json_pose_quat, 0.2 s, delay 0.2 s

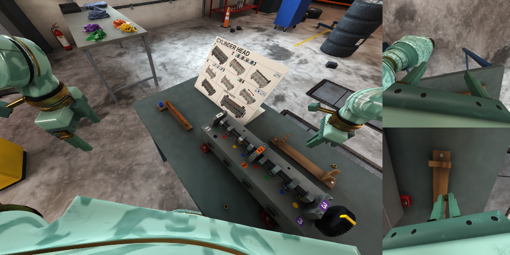R 448 -416 93, 0 0 -100, 88 -47 0, 12. L 301 337 216, 0 0 -100, 94 34 0, 92. Base. Camera 134 11 530, 59 9 -80, 15 -99 0
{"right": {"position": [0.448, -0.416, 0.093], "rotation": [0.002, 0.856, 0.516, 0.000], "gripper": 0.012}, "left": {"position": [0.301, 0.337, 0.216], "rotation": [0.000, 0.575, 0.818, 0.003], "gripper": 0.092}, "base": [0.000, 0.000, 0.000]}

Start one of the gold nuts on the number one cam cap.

{"right": {"position": [0.453, -0.319, 0.122], "rotation": [0.000, 0.805, 0.593, 0.001], "gripper": 0.000}}
